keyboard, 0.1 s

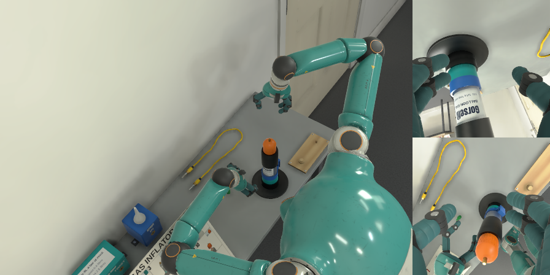R 80 1317 1104, -17 97 18, 98 18 -4, 57, tips 0 -38 145, 12 36 146, -12 36 146. L -26 1529 950, 27 83 49, -56 -27 78, 71, tips 0 45 146, 12 -44 147, -12 -43 146. Base. Camera 1637, -9 80 60, 99 11 0

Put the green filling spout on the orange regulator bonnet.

R> d3 r1 w26 i3 q8 l1 L> a11 f6 w3 k4 e5 j5
